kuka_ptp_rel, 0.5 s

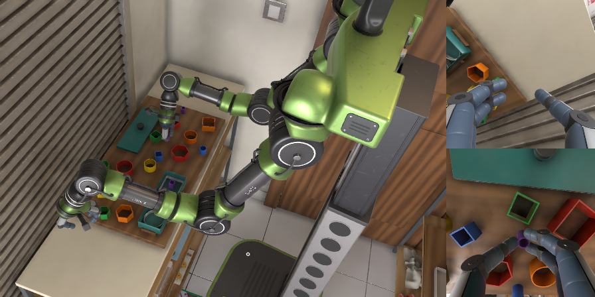R joints -9 23 73 37 -100 86, 585 -92 903, 2 -4 -100, 31 -95 4, 8, tips 0 -12 145, 12 13 146, -12 13 146. L joints 23 18 96 -12 -82 -144, 579 413 1001, 7 -17 -98, 54 84 -11, 42, tips 0 30 145, 12 -29 147, -12 -29 147. Torso joints 721. Base. Camera 6 901 2162, 22 -62 -75, -89 -44 11

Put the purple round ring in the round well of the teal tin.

R: PTP_REL {A1 -7.84, A2 -0.69, A3 6.50, A4 1.17, A5 -4.29, A6 4.28}
R: GRIP(0.0)
L: GRIP(42.5)
